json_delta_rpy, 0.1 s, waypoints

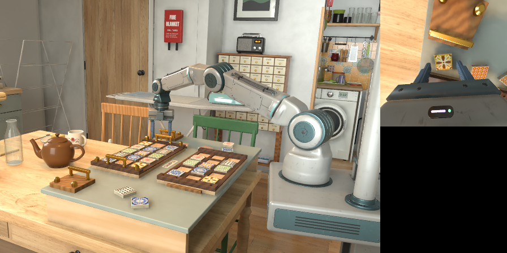R 661 -364 148, 0 0 -100, -99 -16 0, 64. Base. Camera 201 1093 556, 21 -95 -23, -97 -23 4

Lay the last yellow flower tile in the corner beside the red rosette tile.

{"arm": {"position": {"x": 0.0, "y": 0.0, "z": -20.0}, "rotation": {"roll": 0.0, "pitch": 0.0, "yaw": 0.1}}, "base": {"forward": 0.3, "left": 0.0, "turn_left": -0.1}}
